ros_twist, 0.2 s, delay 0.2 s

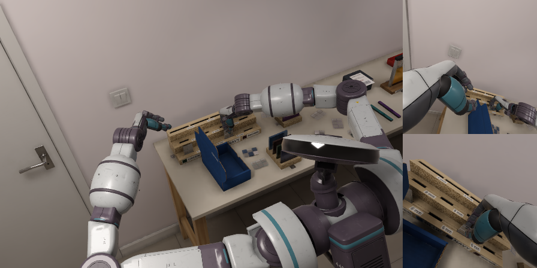R 878 -39 91, 0 2 -100, 100 6 1, 1, tips 21 46 153, 30 68 154, 5 67 154. L 720 308 404, 17 -80 -58, -96 -26 7, 32, tips 22 -32 153, 29 -83 154, 6 -85 154. Base. Camera -408 534 1361, 70 -23 -67, -41 -91 -11

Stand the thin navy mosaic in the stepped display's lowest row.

right_twist: {linear: {x: 0.001, y: -0.002, z: -0.012}, angular: {x: 0.00, y: 0.00, z: 0.00}}
right_gripper: {position: 0.000}
right_thumb: {thumb_x: 0.000, thumb_y: 0.000, thumb_z: 0.000}
right_index: {index_x: 0.000, index_y: 0.000, index_z: 0.000}
right_middle: {middle_x: 0.000, middle_y: 0.000, middle_z: 0.000}
left_twist: {linear: {x: 0.000, y: 0.000, z: 0.000}, angular: {x: 0.00, y: 0.00, z: 0.00}}
left_gripper: {position: 0.032}
left_thumb: {thumb_x: 0.000, thumb_y: 0.000, thumb_z: 0.000}
left_index: {index_x: 0.000, index_y: 0.000, index_z: 0.000}
left_middle: {middle_x: 0.000, middle_y: 0.000, middle_z: 0.000}
cmd_vel: {linear: {x: 0.000, y: 0.000}, angular: {z: 0.00}}
